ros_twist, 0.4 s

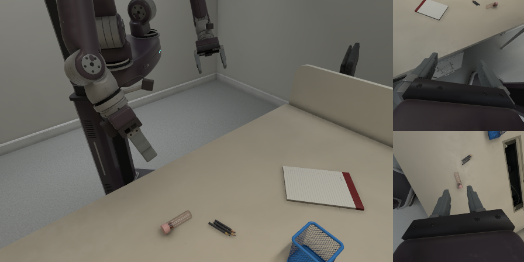R 264 -533 235, 44 -3 -90, 54 -79 29, 40. L 379 31 236, 26 -71 -66, -96 -23 -14, 94. Camera 450 -977 604, -12 82 -56, 99 12 -3

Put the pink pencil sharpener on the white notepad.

right_twist: {linear: {x: 0.045, y: 0.023, z: -0.052}, angular: {x: -0.34, y: 0.33, z: 1.18}}
right_gripper: {position: 0.040}
left_twist: {linear: {x: 0.000, y: -0.001, z: 0.000}, angular: {x: 0.00, y: 0.00, z: 0.00}}
left_gripper: {position: 0.094}
